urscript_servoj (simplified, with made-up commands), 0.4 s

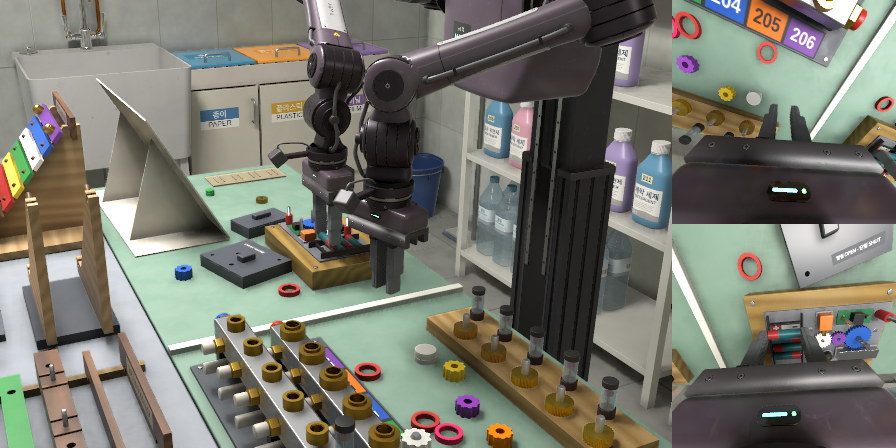R joints 96 -6 -118 76 -63 12 -7, 459 76 77, 0 0 -100, 2 -100 0, 47. L joints 107 57 -125 95 -68 7 -36, 486 350 108, 0 0 -100, 32 -95 0, 18. Torso joints 757. Base. Camera 981 1291 613, -38 -85 -37, -91 40 0
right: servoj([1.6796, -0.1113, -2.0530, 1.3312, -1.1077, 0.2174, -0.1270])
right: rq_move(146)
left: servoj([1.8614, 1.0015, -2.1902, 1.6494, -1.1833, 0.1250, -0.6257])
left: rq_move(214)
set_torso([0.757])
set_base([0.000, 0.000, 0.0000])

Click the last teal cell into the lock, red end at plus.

right: servoj([1.6809, -0.1048, -2.0525, 1.3395, -1.1075, 0.2147, -0.1259])
right: rq_move(169)
